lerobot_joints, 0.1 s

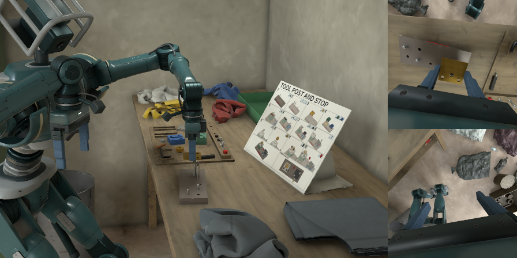R joints 134 81 -100 127 -64 112 -129, 290 -331 1059, 0 0 -100, 0 -100 0, 110. L joints 104 34 -108 99 -80 79 -101, 465 135 902, 0 0 -100, -28 96 0, 57. Torso joints 329. Base. Camera 857 -1369 1519, -24 92 -32, 97 25 0
{"right_j1.pos": 134.0, "right_j2.pos": 81.3, "right_j3.pos": -100.5, "right_j4.pos": 127.3, "right_j5.pos": -63.6, "right_j6.pos": 111.6, "right_j7.pos": -129.5, "right_grip.pos": 100, "left_j1.pos": 104.4, "left_j2.pos": 34.0, "left_j3.pos": -107.9, "left_j4.pos": 99.2, "left_j5.pos": -79.6, "left_j6.pos": 78.7, "left_j7.pos": -101.5, "left_grip.pos": 52, "t1.pos": 329.3, "forward.pos": 0.0, "left.pos": 0.0, "turn_left.pos": 0.0}

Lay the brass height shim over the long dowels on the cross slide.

{"right_j1.pos": 134.0, "right_j2.pos": 81.3, "right_j3.pos": -100.5, "right_j4.pos": 127.3, "right_j5.pos": -63.6, "right_j6.pos": 111.6, "right_j7.pos": -129.5, "right_grip.pos": 100, "left_j1.pos": 103.8, "left_j2.pos": 34.1, "left_j3.pos": -108.1, "left_j4.pos": 99.3, "left_j5.pos": -80.3, "left_j6.pos": 78.2, "left_j7.pos": -101.4, "left_grip.pos": 43, "t1.pos": 329.3, "forward.pos": -0.1, "left.pos": -0.1, "turn_left.pos": 0.0}
